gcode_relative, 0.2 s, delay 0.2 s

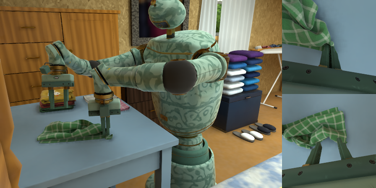R 640 -42 921, 13 27 -95, 90 -44 -1, 41. L 510 112 842, 1 1 -100, -93 37 0, 3. Base. Camera 748 785 1204, -48 -83 -30, -86 50 -1

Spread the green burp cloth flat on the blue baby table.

T1 G91 G1 X-3.4 Y21.9 Z-4.4 A0.0 B0.1 C2.1 S41.0
T2 G91 G1 X-15.7 Y7.6 Z0.1 A0.3 B0.2 C0.8 S4.1
